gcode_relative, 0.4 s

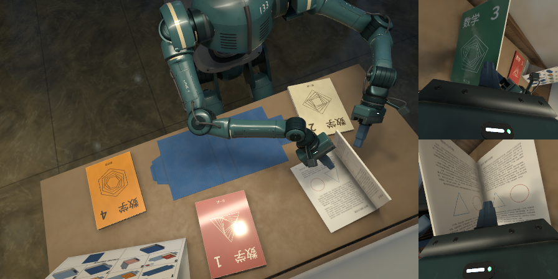R 580 119 904, 49 49 -72, 6 -84 -54, 0. L 571 199 990, 56 -45 -70, 6 -82 57, 0. Base. Camera 835 -314 1878, -46 8 -89, 34 94 -9

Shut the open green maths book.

T1 G91 G1 X-5.2 Y3.7 Z27.4 A10.2 B0.7 C0.0 S0.2
T2 G91 G1 X-5.7 Y-19.5 Z9.4 A1.1 B0.1 C0.0 S0.5
